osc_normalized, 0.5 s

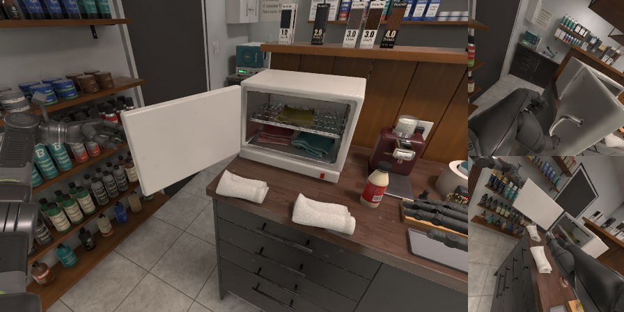R 452 -198 1094, 17 30 -94, 47 81 34, 30, tips 56 104 74, 27 143 97, 4 153 102, -18 144 97, -40 123 85. L 467 618 1140, 29 -85 -44, -95 -32 0, 57, tips 15 -11 124, 21 -83 125, 4 -83 125, -12 -84 122, -27 -85 109. Base. Head 26 31. Camera 77 41 1457, 76 37 -53, 44 -90 0

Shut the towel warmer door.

[0.000, 0.000, 0.000, 0.000, 0.000, 0.000, 0.38, 0.000, 0.000, 0.000, 0.000, 0.000, 0.000, 0.000, 0.000, 0.000, 0.000, 0.000, 0.000, 0.000, 0.000, 0.000, 0.017, -0.047, -0.033, 0.000, 0.000, 0.000, -0.21, 0.000, 0.000, 0.000, 0.000, 0.000, 0.000, 0.000, 0.000, 0.000, 0.000, 0.000, 0.000, 0.000, 0.000, 0.000, 0.000, 0.000, 0.000, 0.000, 0.000]
